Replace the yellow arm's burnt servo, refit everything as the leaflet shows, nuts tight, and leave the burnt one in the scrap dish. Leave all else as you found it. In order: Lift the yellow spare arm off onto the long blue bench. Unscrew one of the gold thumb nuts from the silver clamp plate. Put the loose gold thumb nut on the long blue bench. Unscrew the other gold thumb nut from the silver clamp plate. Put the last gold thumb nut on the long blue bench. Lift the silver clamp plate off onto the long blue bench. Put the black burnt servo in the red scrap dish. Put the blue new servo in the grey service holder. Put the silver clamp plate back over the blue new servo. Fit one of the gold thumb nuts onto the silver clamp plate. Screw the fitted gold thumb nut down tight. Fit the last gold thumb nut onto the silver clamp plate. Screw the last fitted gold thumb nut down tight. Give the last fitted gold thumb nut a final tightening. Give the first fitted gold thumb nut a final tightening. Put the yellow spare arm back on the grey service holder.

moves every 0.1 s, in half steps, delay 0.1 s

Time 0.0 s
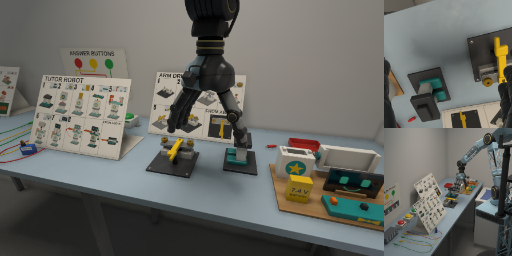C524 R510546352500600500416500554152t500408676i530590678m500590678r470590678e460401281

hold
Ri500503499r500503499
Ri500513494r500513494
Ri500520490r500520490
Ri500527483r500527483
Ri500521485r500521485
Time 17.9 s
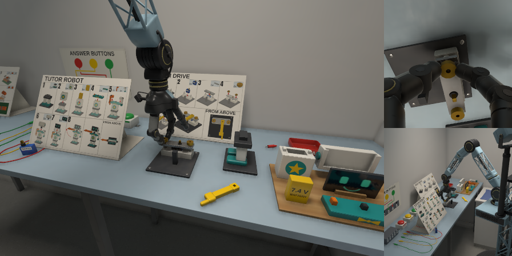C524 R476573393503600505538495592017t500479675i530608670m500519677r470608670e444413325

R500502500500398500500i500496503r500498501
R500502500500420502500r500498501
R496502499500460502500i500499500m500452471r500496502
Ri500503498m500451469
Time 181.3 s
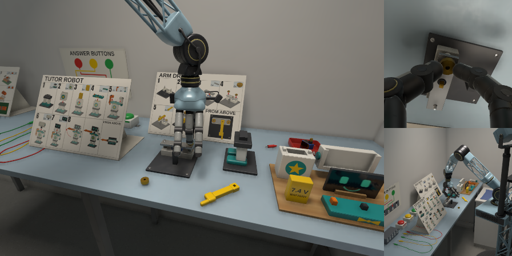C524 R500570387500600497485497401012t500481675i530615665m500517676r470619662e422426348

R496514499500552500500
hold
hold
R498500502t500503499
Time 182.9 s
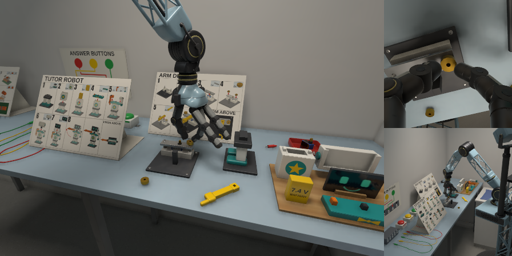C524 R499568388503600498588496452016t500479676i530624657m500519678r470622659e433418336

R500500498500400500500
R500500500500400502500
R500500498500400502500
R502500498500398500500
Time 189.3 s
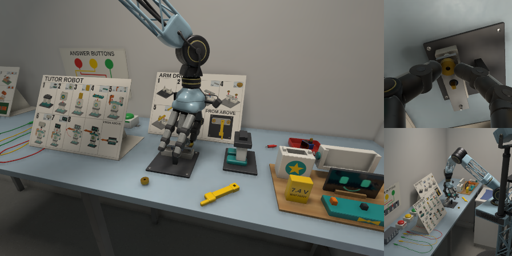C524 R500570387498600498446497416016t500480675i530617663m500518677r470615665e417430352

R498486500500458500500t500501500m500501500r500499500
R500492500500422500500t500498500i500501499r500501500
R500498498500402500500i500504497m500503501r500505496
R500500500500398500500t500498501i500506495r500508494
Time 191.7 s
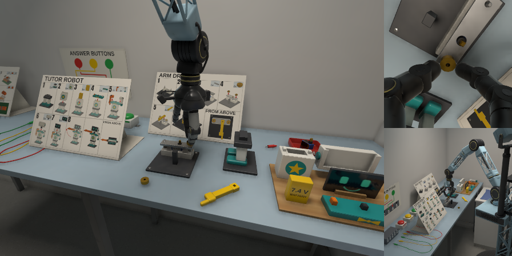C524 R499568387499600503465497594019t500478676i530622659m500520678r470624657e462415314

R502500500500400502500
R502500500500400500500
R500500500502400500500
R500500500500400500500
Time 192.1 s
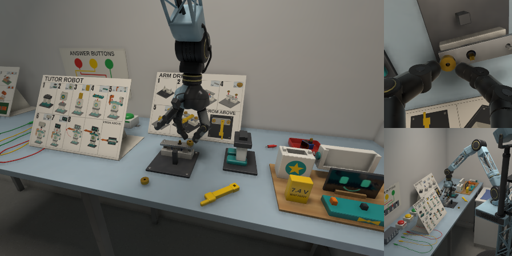C524 R500568387497600501410497544019t500478676i530622659m500520678r470624657e472419308

R500500500500400500500
R500502500500400500500
R502500500500414500500
R500500500500450500500
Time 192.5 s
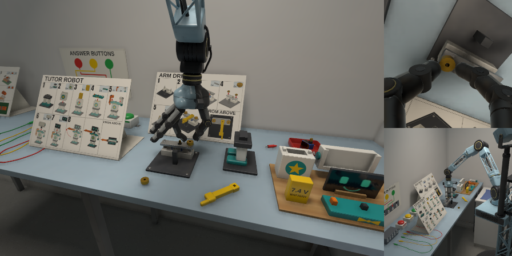C524 R500568387497600499404497471019t500478676i530622659m500520678r470624657e480423303

hold
hold
hold
R500504500t500501500i500503497m500499500
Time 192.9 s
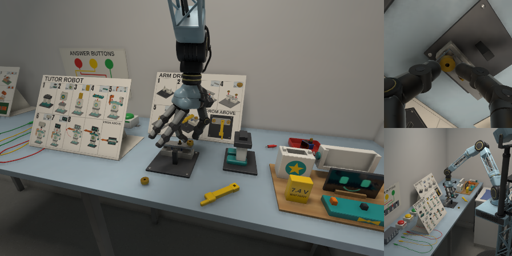C524 R499568387497600498413497450019t500478676i530622659m500520678r470624657e483424302

R500508500t500505498i500502498m500492497r500499501
R500516500t500502500i500503497m500498500r500501500
R500520500500508502500t500504499i500502498m500494498r500499501
R500516500500542502500t500507498i500499501m500491497r500493506
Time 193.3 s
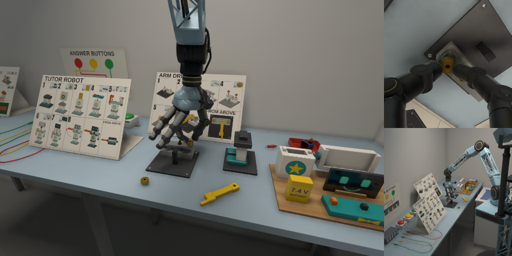C524 R500570387497600498413497451011t500481675i530621660m500516677r470624657e483425303

R500514500500582500500t500504499i500498502m500495499
R500514500500600500500t500503499i500498502r500492506
R500514500500604500500r500494505
R500514500500606500500t500504499i500498501m500494499r500494504
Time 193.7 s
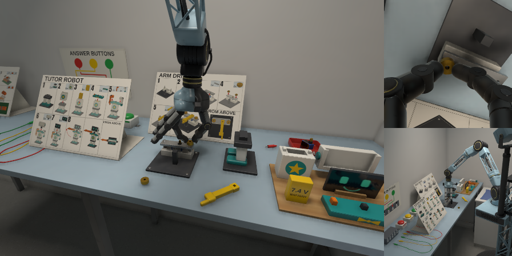C524 R499570387496600500400496498010t500482675i530619662m500515676r470617663e479422306

R500514500498606500500t500503499m500495500r500497502
R500514498498604500500i500502498
R500514498500604500500r500501499
R500514498500604500500
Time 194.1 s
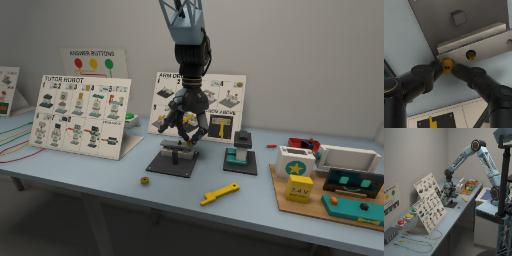C524 R499570387497600503427496568010t500481675i530613667m500515676r470612667e469418311

R500514498498604500500r500501499
R500514500498606500500
R500516500498606500500
R500516498498604500500
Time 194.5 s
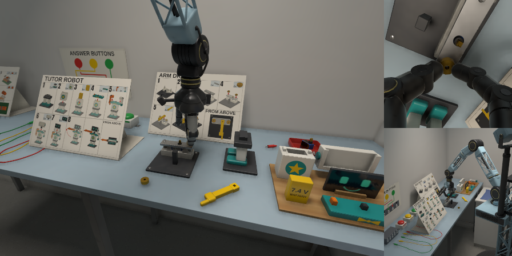C524 R500570387500600504495496600010t500481675i530613667m500515676r470613666e459416318

R498516498498604500500t500505499i500504497m500494499r500498502
R498516498498604500500t500506498i500503498m500493498r500497503
R498516498498604502500i500502498m500491498r500495503
R498516498500604502500t500507498i500500499m500490497r500496503
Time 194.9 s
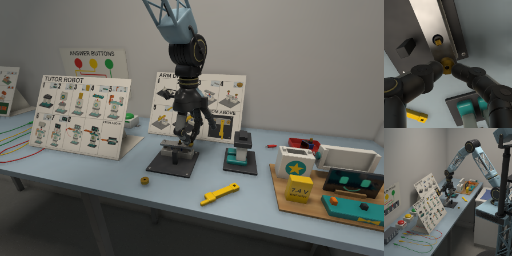C524 R500570387502600503566496575010t500482675i530614666m500515676r470612667e449415325

R498516498498604500500i500499501m500489497r500496502
R496516499498606500500t500508497i500493504m500488496r500495503
R496518499498606500500
R496518499498604502500t500509497i500498502m500486495r500495503
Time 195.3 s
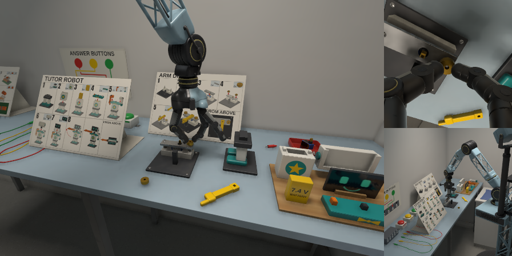C524 R500570387503600501598496518009t500482675i530615665m500515676r470607670e439417333

R496518499498604502500t500509497i500504497m500485495r500495502
R496518499498604500500m500484494r500496502
R496518501498604500500t500507498i500503498m500483494r500496502
R496518501498604500500t500506498i500503498m500485494r500496502
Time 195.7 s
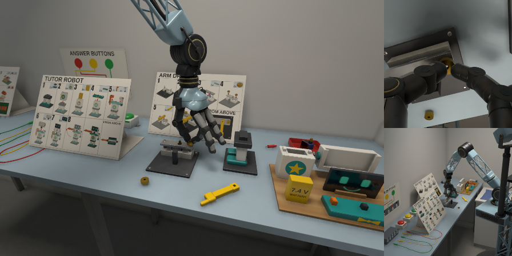C524 R500570387503600498577497436004t500487673i530606671m500514676r470600673e430420340

R496518501500602500500t500505499i500502498m500486495r500496502
R496518501500600500500t500504499m500488496
R496518501498600502500t500503499i500502499r500498501
R498518502498600502500t500502500m500490497
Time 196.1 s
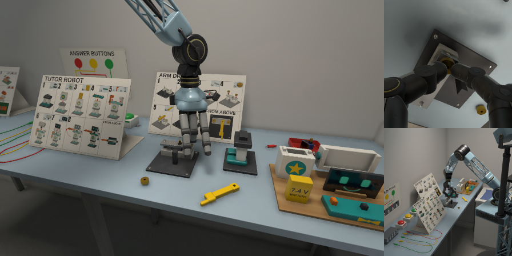C524 R500570387501600497513497401004t500487673i530604673m500514676r470597675e422425347

R498518502498582500500t500501500m500491498
R498518502500544500500r500499500
Rm500492498
hold
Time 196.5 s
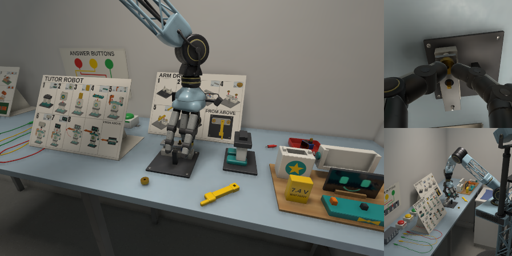C524 R500570387499600497458497409004t500487673i530607671m500514676r470595676e417430352

R497518504t500500501i500501499m500493498
R497508504t500499501i500503498m500494499r500502499
R497490504t500493502i500505496m500501501r500512494
R496466501500488500500t500486503i500515489m500510502r500519490
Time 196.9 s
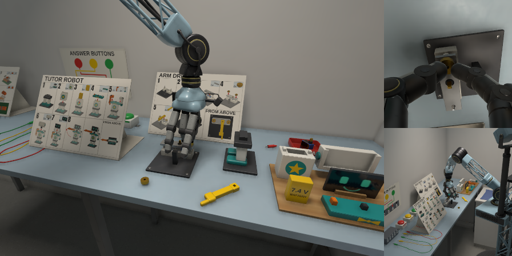C524 R500570387499600497458497409004t500487673i530605672m500514676r470595676e417430352

R493442495500462500500t500484502i500512491m500514501r500522486
R488446486500436500500i500510492m500512501r500518487
R484470484500416500500i500506495r500512491
R482492483500406500500i500507494
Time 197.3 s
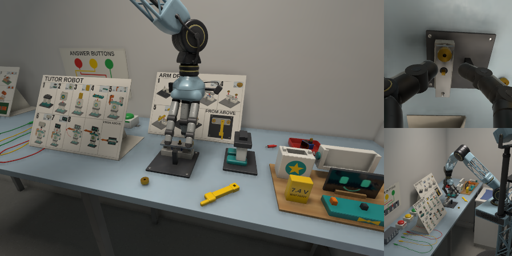C524 R498560386499600497482497402030t500472676i530617663m500526678r470619662e416422345

R482500483500402500500
R482500483500402500500
R482500481500402500500r500502498
R482498481500404502500i500501499
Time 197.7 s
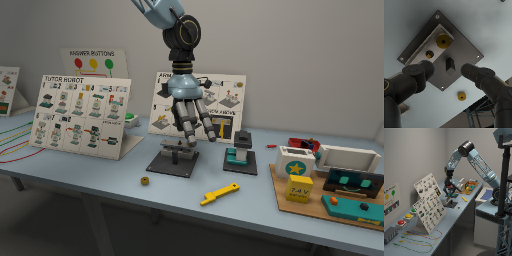C524 R494560383502600497552497415035t500470676i530624658m500528678r470623659e421414336

R482498481500404502500
R482500481500402500500
R482500481502402500500
R482500481500404502500
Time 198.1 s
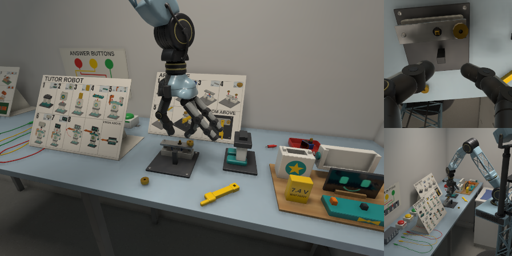C524 R491559379503600499593497462035t500470676i530625657m500528678r470623659e426408326

R484500482500404502500
R482500483500404502500
R482498481500402500500
R482500481500402500500
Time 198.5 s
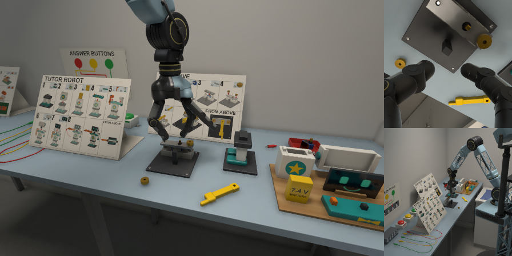C524 R487559375502600501591498542035t500470676i530625657m500528678r470623659e433404318

R484500482500404502500
R484500482500404502500
R484500482500404502500
R482500483500402500500
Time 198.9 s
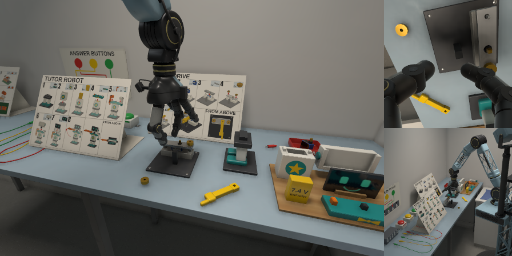C524 R483559371501600502539498592035t500470676i530625657m500528678r470623659e438401310

R482500483500402500500
R482500481500404500500
R482500481498404502500
R484500484498400500500
